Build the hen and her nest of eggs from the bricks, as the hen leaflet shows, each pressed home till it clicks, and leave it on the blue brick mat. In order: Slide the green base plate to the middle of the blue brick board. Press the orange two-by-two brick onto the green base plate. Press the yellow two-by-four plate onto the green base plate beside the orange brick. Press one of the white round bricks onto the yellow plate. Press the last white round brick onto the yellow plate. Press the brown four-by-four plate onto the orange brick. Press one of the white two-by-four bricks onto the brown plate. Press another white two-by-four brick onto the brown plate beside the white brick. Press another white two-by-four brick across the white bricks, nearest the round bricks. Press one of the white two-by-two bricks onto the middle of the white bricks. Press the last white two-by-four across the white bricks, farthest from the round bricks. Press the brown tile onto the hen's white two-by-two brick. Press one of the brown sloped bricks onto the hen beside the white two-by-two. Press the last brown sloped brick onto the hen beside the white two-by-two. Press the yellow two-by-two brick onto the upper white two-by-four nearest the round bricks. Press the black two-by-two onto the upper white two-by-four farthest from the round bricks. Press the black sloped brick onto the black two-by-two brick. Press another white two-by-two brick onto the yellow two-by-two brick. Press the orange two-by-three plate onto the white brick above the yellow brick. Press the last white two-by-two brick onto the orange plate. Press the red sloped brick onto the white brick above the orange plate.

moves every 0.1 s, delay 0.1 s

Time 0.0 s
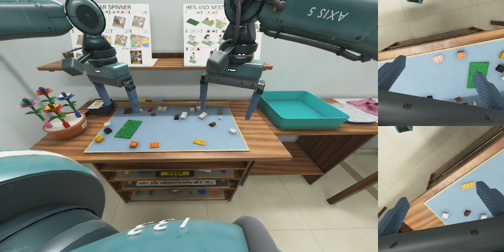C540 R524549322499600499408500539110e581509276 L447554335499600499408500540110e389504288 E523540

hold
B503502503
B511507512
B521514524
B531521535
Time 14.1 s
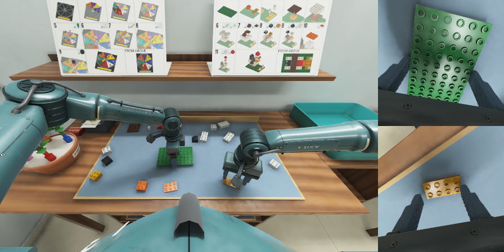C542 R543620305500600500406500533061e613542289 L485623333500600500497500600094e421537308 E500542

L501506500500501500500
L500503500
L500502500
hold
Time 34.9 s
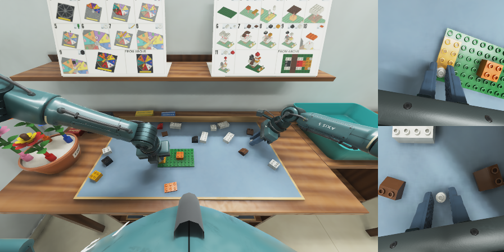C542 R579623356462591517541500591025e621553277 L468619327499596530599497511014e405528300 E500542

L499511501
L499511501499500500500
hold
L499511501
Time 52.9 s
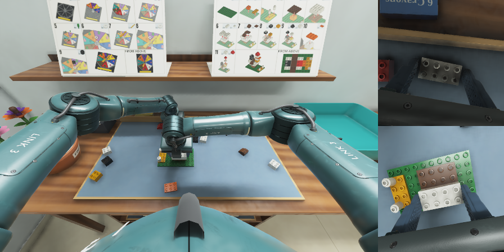C542 R489615330501597526600500500062e563553310 L481623387505591542599500488073e433545311 E500542

hold
R500500500500500500511 L500500500500500500460
L500500500500500500460
L500500500500500500460
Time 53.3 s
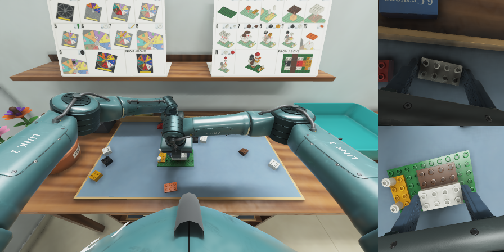C542 R489615330501597526600500499069e563553310 L481623387505591542599500488067e433546311 E500542

L500500500500500500460
R500498500 L500500500500500500490
R501490501 L500500500500500500490
R504482503500499500500 L500500500500500500490
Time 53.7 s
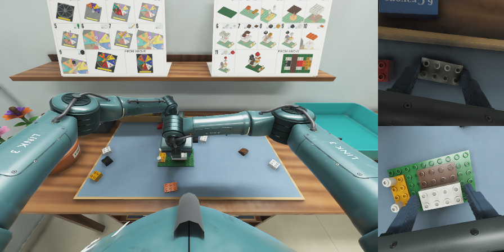C542 R489614330501597526600499499073e563553310 L481623387505591542599500488062e433546311 E500542

R516482514501497500500
R528487526502495500500
R535496532503493500500
R538503534503493500500 L500499499
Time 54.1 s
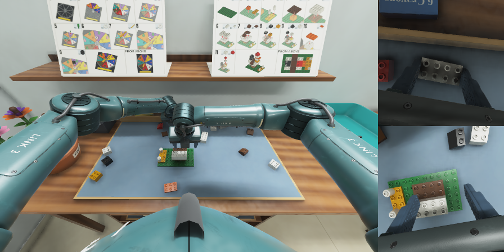C542 R498608338499596528600500505073e570549310 L481623387505591542599500488062e433546311 E500542

R539506535503493500500 L501494495
R538506534503493500500 L502488488500499500500e493483500
R538506534503493500500 L505486473500498500500e486478498
R538506535503493501500 L507487459499497500500e483477497
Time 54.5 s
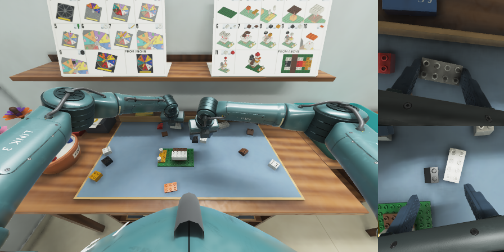C542 R515610353495595532599499516073e584549306 L482620383505590542599500489062e431542310 E500542

R538505535503493501500 L508489452499496500500
R538505534504493501500 L509489451499496500500
R537505534504493501500 L508490452500496500500
R538505535503493501500 L508489452500496500500
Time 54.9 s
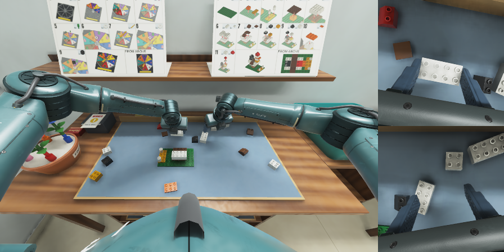C542 R532613369490593536596500526073e593550302 L486614362503591542600500494062e424533309 E500542

R538505534503493501500 L509489452499496501500e498483497
R536506532503493500500 L509491454499497501500
R527507524502495500500 L506499467499498500500
R516507515502497500500 L503506481
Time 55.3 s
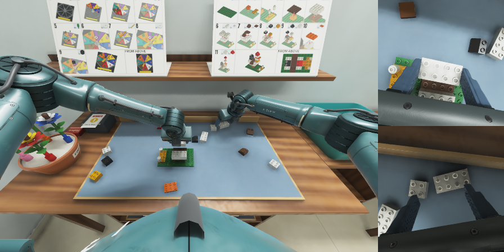C542 R548615383485591538593500536073e596552300 L489610342500590543600500499062e423526308 E500542

R507505507 L501508492500499500500
L501505498
hold
R500500500500500500500
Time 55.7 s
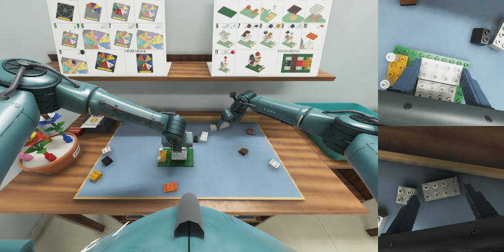C542 R550617386484591539593500538073e596553300 L490612339500591542600500500062e424527308 E500542

hold
hold
L500501499
L500502497500501500500
L500504498
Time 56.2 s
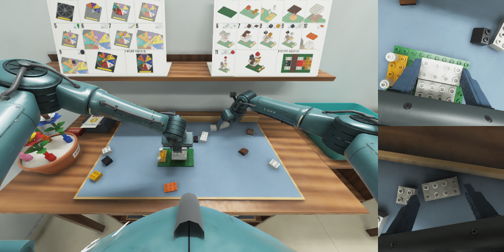C542 R550617386484591539593500538073e596553300 L490613339500591542600500500062e424528308 E500542

L500505499
L500506500
L500508501
R500500500 L500510500498500500500
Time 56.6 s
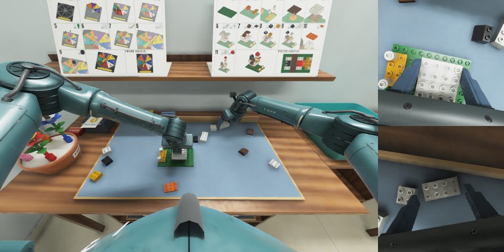C542 R550616386484591539593500538073e596553301 L490614338500590543600500499062e424529308 E500542

L500513500496500500500
hold
L500510499
L500510499498500500500
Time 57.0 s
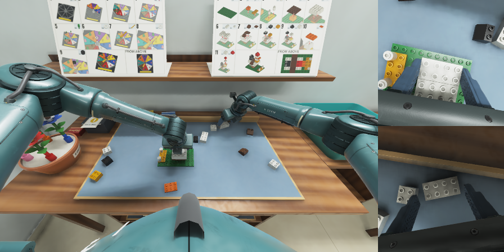C542 R550616386484591539593500538073e596553301 L490615339500591541600500499062e424529309 E500542

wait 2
R500506501 L500505500499500500500
R500512501e498502500 L500501500
R500515500e497503501 L500500500
R500512499 L500500500500500500500
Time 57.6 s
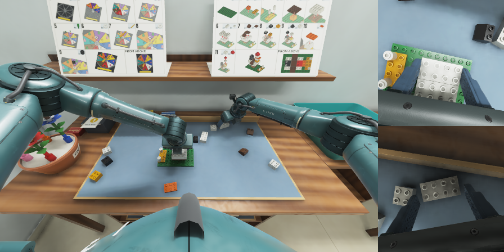C542 R551620386484591539593500537073e595554300 L490615338500591541600500500062e424529308 E500542

R500508499
hold
hold
R500500500500500500460 L500500500500500500511
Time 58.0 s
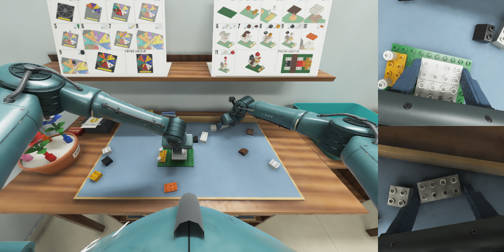C542 R551623386484591539593500538073e595555300 L490615338500591541600500500062e424529308 E500542

R500500500500500500460
R500500500500500500460
R500500500500500500460
R500500500500500500490
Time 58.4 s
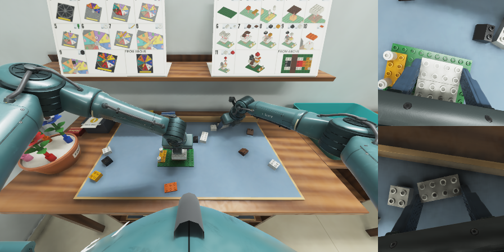C542 R551623386484591539593500538062e595555300 L490615338500591541600500500066e424529308 E500542

R500500500500500500490
R500498500500500500490 L500498500
R499489500500499500500 L500491500
R496480498500498500500 L496484500
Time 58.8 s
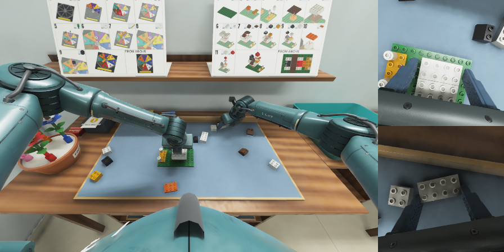C542 R550622386484591539593500538062e595555300 L490614338500591541600500500073e424529308 E500542

R485476488500493500500 L481482501499496500500
R474476479500487501500 L466485501498492500469
R467484474499483501500 L456493501497490500500e468491486
R464492473499482500500 L451501501497490500500e466495484
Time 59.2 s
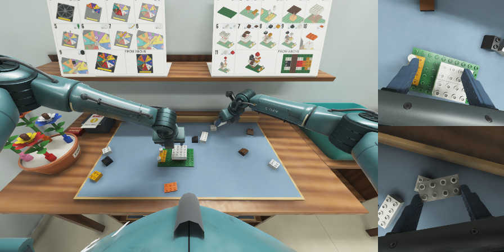C542 R542612380478591537586500550062e598551300 L479607339497592539600500507066e416525305 E500542

R463495472499481500500 L450504501497490500500
R463495472500481501500 L450504501498489500500
R463496472500482501500 L451504501498489499500
R463496471499482500500 L450504501497489499500
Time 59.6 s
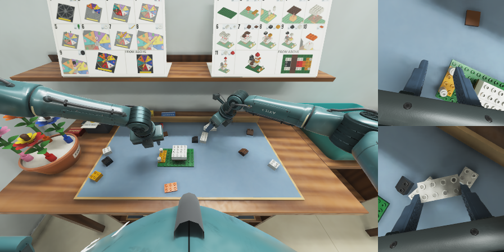C542 R526610367469590529569501573062e598551300 L457609339491593534597500523042e401524297 E500542

R463496471499481500500 L450504501497489499500
R463495472499481501500 L450504501498489500500e470514474
R463496472499482501500 L451504501498490500500e472513473
R463495472500482500500 L451504501497490499500e478507475
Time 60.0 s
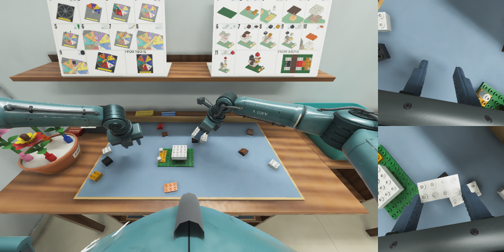C542 R512608356462591519548502588062e594551302 L438610340488595530593500537042e387528286 E500542

R464495471500481500500 L451504502498489499500
R464496471499481500500 L451504502498489499500e482511476
R463496472499482500500 L452505501498490499500e484513477
R465496474499483500500 L455507501498490499500e488508481
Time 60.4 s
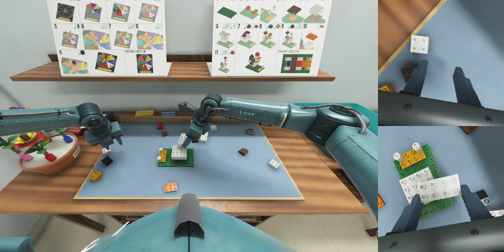C542 R494605341458591506518502598062e586551305 L414612340485596523584500553042e377532275 E500542

R475502481499488500500 L470511500499493499500
R485508489500493501500 L487514500
R494508495500496501500 L497510500
R499505499
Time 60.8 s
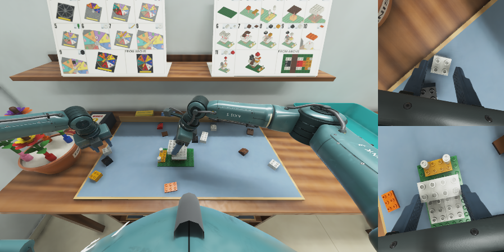C542 R484606334458591498502503600062e578552308 L403617340485597521580499560042e374535270 E500542

L500501500
hold
hold
hold
R500502500
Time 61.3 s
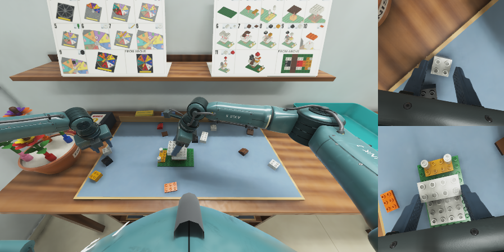C542 R484607334457590498501503600062e577553308 L403618340485597521580500560042e374535270 E500542

R500505500501500500500
R499508500
R499508499501500499500
R501509499501500497500
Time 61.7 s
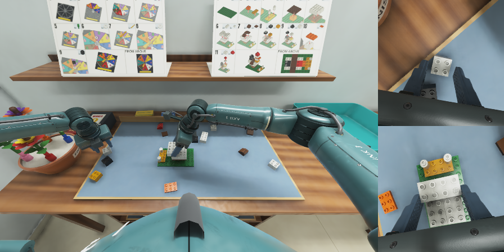C542 R484609334457590499501502600062e577554308 L403618340485597521580500560042e374535270 E500542

R501510500501500497500
R502509500
hold
hold
R501504500 L500505502
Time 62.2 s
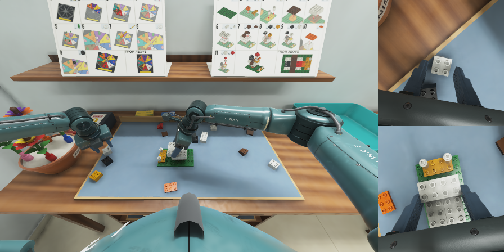C542 R483610334458591501501500600062e577554308 L403618340485597521580500560042e374535270 E500542

R500501500500501499500 L500511504
R500500500 L500513503
R500500500500500500500 L500512500
L499507500
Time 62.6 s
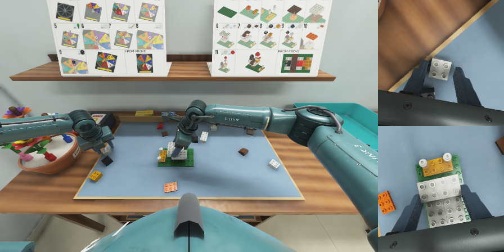C542 R483610334459591501501500600062e577553308 L403621341485597521580500560042e375537272 E500542

hold
L500500500
R500500500500500500511 L501500499500500500460
L500500500500500500460
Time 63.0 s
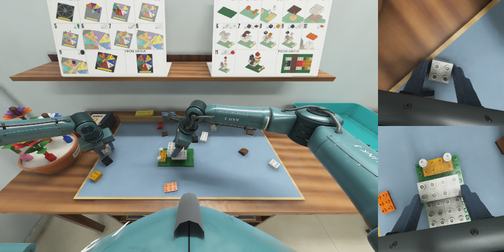C542 R484610334459591501501500600062e577553308 L403623341485597521580500560042e375537272 E500542

L500500500500500500462
hold
R500498500 L501499500
R500491500 L505493500500499500500
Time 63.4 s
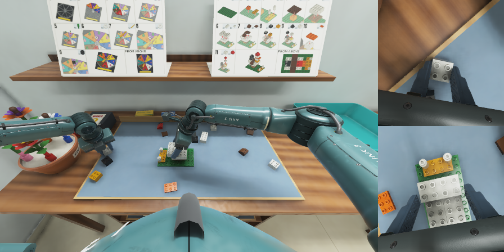C542 R484610334459591501501500600073e577553308 L403623341485597521580500560030e375537272 E500542

R503484503500501500500e503488501 L512487499500496500500
R515486513500504498500 L528485498500491500500
R527494524500506496500 L542486497499488500500
R534504531499507495500 L548487496499486500500e520493528
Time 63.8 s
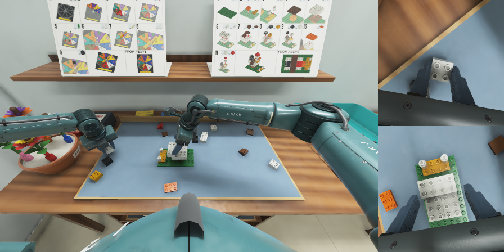C542 R486605336460592502504500600073e578550308 L409619341483597520576499565030e377536275 E500542

R536512532499508495500 L549488495500485500500e522491528
R536516532499509495500 L549488495500485499500e525492528
R536517532499508495500 L549488496499485499500e528494528
R536516533500508495500 L549487496500485499500e530494527
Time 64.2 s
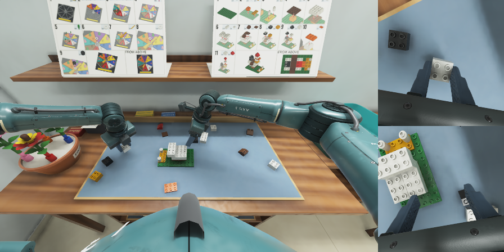C542 R501609350467594505516500599073e582550307 L430613339479597515560500580030e387533287 E500542

R534515531500508495500 L549488496500486500500e533493526
R525513522499506496500 L549488496500486500500
R514511513499503498500 L549487496500485499500
R506506506500502499500 L549487495500485499500
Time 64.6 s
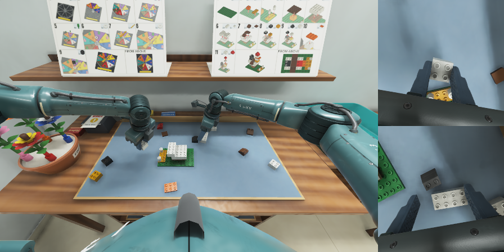C542 R515615363474596506526501596073e582551307 L452607337476597510540500591030e402530299 E500542

L549488495500485499500
L549488496500485499500e543496516
R500500500 L548489496500485499500e543495513
L546497496500486499500
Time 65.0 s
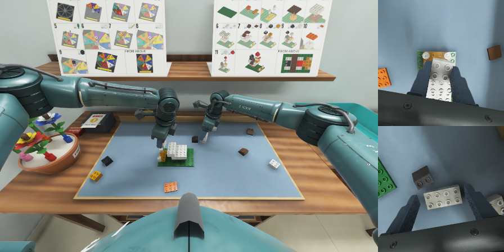C542 R517617364475597507528500596073e582552307 L474602335476597505518500598030e419529307 E500542

L540509496500488500500
L524517498500493500500
L509519500
L501514500
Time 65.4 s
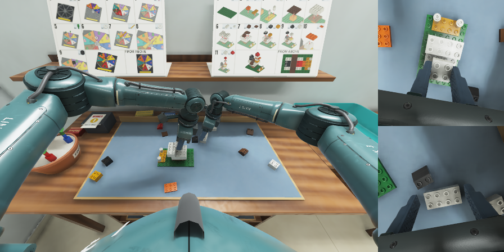C542 R517617364475597507528500596073e582552307 L490604333475597500501500600030e435532311 E500542

L500506500
hold
hold
L496502500500500499500
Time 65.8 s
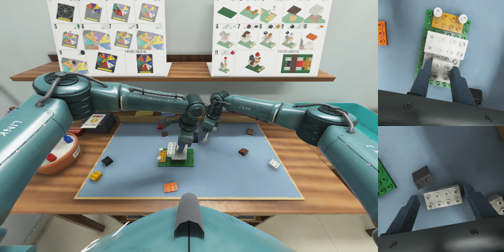C542 R517617364475597507528500596073e582552307 L490608333475597500501500600030e435534311 E500542

L494503500
L495504500
L498504500
L500506500
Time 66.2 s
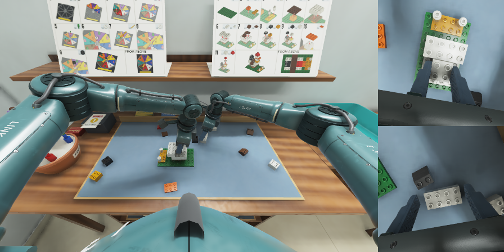C542 R517617364475597507528500596073e582552307 L489609333476597500501500600030e433535311 E500542

L500508500
L500510500500500501500
L500511500499500502500
hold
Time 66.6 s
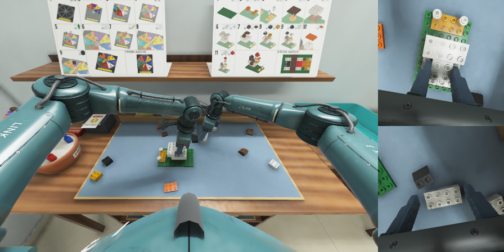C542 R517617364475597507528500596073e582552307 L489611334475597501501500600030e434536311 E500542

hold
hold
hold
R500506501 L499505500
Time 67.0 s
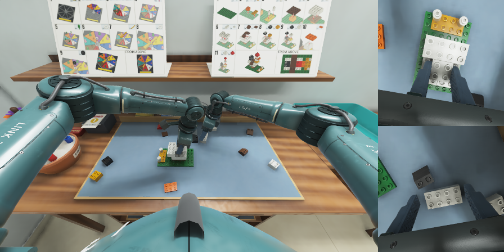C542 R517617364475597507528500596073e582552307 L489611334474596500501500600030e435536311 E500542

R500512501 L499501500500500500500e501496500
R500514501 L499500500
R500512501
R500508500
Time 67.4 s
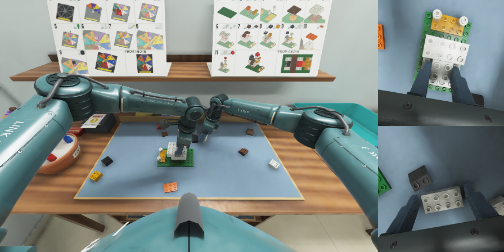C542 R517622364475597507528500596073e581554307 L489611333474596500501500600030e435534311 E500542

hold
hold
R500500500500500500460 L500500500500500500511
R500500500500500500460
R500500500500500500460
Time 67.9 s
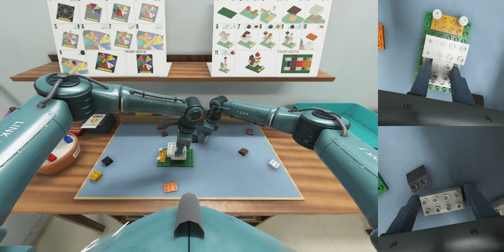C542 R517623364475597507528500596069e581555307 L489611333474596500501500600034e435535311 E500542

R500500500500500500490
R500500500500500500490 L500498500
R500500500500500500490 L500492500
R500499500 L499484502
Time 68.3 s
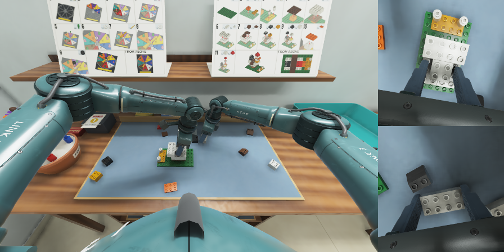C542 R517623364475597507528500596062e581555307 L489610333474596500501500600041e435534311 E500542

R500493499 L494478511501497498500
R499484498500499500500 L487479522502494495500
R493476491500497500500 L481493531502493493500
R486472481500495500500 L479508537503492492500
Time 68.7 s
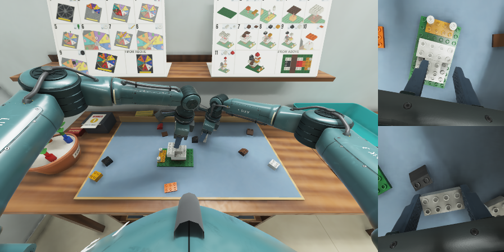C542 R517620364475597507527500596062e581553307 L486602338477597501496499600041e431531310 E500542

R481476473500494500500 L478516538504491491500
R477484467500492500500 L477516539505491491500e486511498
R475489463499491500500 L477516539505491492500
R475490463499491500500 L478517538505491493500
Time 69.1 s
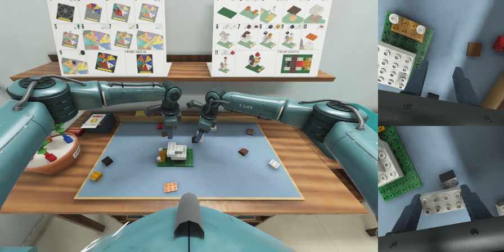C542 R510610355475597506520500598062e584548307 L478606353488599503484496599041e424536309 E500542

R474490464499490500500 L480523534505491493500
R476492467499491500500 L484527527505493494500
R484499476500494500500 L490526516503496497500
R492507488500497500500 L497521506
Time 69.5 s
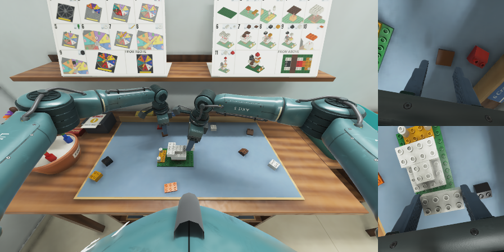C542 R498605337475597501504500600062e581546308 L468617370499600509469491595041e422544308 E500542

R497508495 L501511501
R499505499
hold
hold
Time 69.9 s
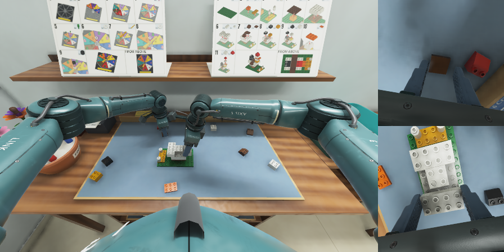C542 R496608333475597500502500600062e580548308 L467623371500599510468490594041e423547308 E500542

hold
R497501500500499500500
R494503500
R495504500
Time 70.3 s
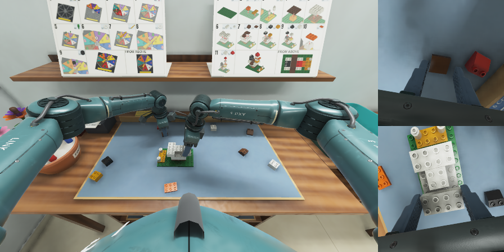C542 R495608334475597500501500600062e580548308 L467622371500599510468490594041e423547308 E500542

R498504501
R500506500
R500508500
R499510500 L500501500
